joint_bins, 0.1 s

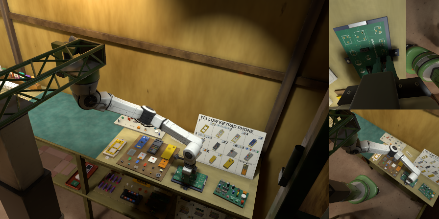R joints 32 57 85 61 -58 -79 -8, 511 -515 886, 0 0 -100, -100 -4 0, 15. Torso joints 591. Base. Camera -507 -770 2084, 76 32 -57, 43 -90 7

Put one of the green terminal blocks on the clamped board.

124 130 129 136 126 125 122 41 128 128 128 128
